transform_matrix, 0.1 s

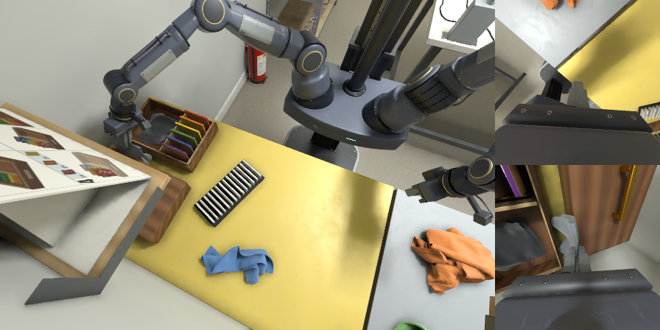R 569 -640 132, 37 -22 -90, 92 1 38, 5. L 360 243 143, -10 -18 -98, 71 -70 6, 0. Base. Camera 740 -70 801, -36 -21 -91, -43 90 -4
right matrix: 0.077 0.925 0.372 0.569 0.976 0.006 -0.217 -0.640 -0.202 0.380 -0.903 0.132; gripper: 0.005
left matrix: 0.696 0.711 -0.098 0.360 0.691 -0.701 -0.180 0.243 -0.196 0.057 -0.979 0.143; gripper: 0.000
base: 0.000 0.000 0.000

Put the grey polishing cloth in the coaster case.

right matrix: 0.070 0.925 0.374 0.563 0.978 0.011 -0.209 -0.640 -0.197 0.380 -0.904 0.129; gripper: 0.007
left matrix: 0.696 0.711 -0.098 0.360 0.690 -0.701 -0.181 0.243 -0.197 0.059 -0.979 0.143
